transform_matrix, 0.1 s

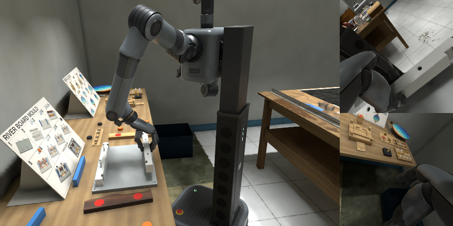R 373 -403 196, 0 0 -100, 100 0 0, 96, tips 17 -13 122, 29 106 123, 6 107 125, -18 107 121. L 121 447 82, -1 1 -100, 81 58 0, 20, tips 17 -27 123, 25 -64 124, 6 -63 125, -14 -62 121. Base. Camera -429 1174 590, 48 -80 -36, -86 -51 -2
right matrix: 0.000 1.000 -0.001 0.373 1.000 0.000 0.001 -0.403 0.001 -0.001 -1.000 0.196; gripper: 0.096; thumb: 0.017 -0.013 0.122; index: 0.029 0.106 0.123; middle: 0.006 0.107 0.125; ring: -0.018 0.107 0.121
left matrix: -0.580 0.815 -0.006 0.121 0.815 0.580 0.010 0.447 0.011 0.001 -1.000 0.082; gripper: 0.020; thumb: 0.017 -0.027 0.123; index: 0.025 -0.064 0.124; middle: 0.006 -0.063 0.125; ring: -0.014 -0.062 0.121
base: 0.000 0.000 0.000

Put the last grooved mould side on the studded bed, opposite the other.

right matrix: 0.000 1.000 0.000 0.373 1.000 0.000 0.000 -0.403 0.000 0.000 -1.000 0.196
left matrix: -0.580 0.814 -0.005 0.121 0.814 0.580 0.010 0.447 0.011 0.002 -1.000 0.065; gripper: 0.005; thumb: 0.021 -0.065 0.106; index: 0.023 -0.042 0.116; middle: 0.006 -0.050 0.119; ring: -0.013 -0.055 0.119
